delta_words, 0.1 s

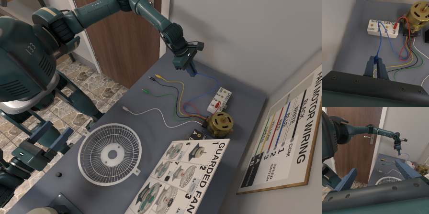R -308 500 213, 43 7 90, 83 -41 -36, 110. L 170 572 529, 52 84 -15, -55 19 -82, 10. Base. Camera 687, 3 86 51, 100 -4 0

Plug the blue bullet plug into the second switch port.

R right 0 L right 36 down 3 near 28 tipnear 8 ccw 1 tipright 8 close 10 B500500500
